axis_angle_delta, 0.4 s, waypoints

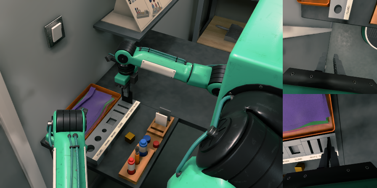R 569 -255 81, -1 0 -100, 2 -100 0, 5. L 535 177 175, 26 -1 -96, -96 1 -26, 20. Base. Camera 102 526 947, 33 -64 -69, -88 -47 2

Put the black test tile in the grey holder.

right position: -0.1 0.1 -1.2; rotation: -0.07 -0.99 -0.16 0.1; gripper: 0.0
left position: 0.0 0.0 0.0
base: 0.0 0.0 0.0
